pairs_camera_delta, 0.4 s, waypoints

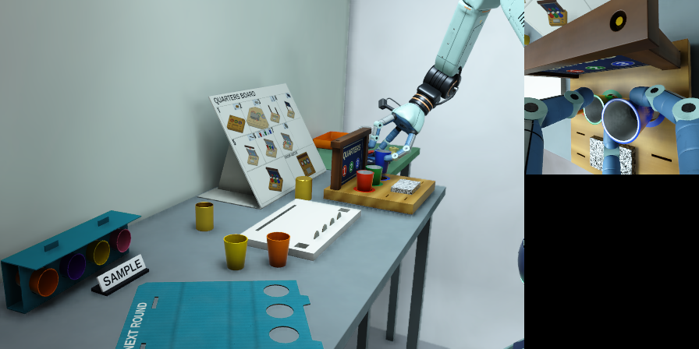R 310 -62 1351, -67 74 -4, 67 62 42, 42, tips 0 -29 147, 25 14 147, -25 15 146. Base. Camera 398, 1 -96 -26

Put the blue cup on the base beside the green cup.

position x=-2 y=+20 z=+6 rotation rx=-0.2 ry=-0.5 rz=-0.3 grip=-15 thumb thumb_x=+0 thumb_y=+0 thumb_z=+0 index index_x=-12 index_y=-2 index_z=-3 middle middle_x=+11 middle_y=-2 middle_z=-3 | base forward=+0 left=+0 turn_left=+0.0
